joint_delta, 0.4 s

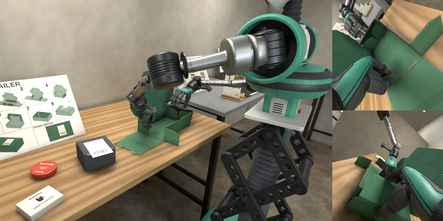R joints 33 30 -36 70 -68 70 90, 476 -78 879, 2 55 -83, 1 83 55, 88, tips 15 -12 123, 21 89 125, 4 93 125, -13 94 122, -28 93 108. L joints 75 45 -104 77 124 -38 -91, 508 162 824, 23 0 -97, 6 100 1, 0, tips 15 -40 123, 23 -52 125, 6 -51 122, -10 -43 56, -22 -42 51. Torso joints 333. Base. Camera -142 920 1308, 54 -76 -36, -80 -60 6

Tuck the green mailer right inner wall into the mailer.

R518499480497476500515489t500500500i500494500m500487500r500487500l500490501 L488487504474508492487500t507462477i495520489m499517490r500500500l501501500 B500500500
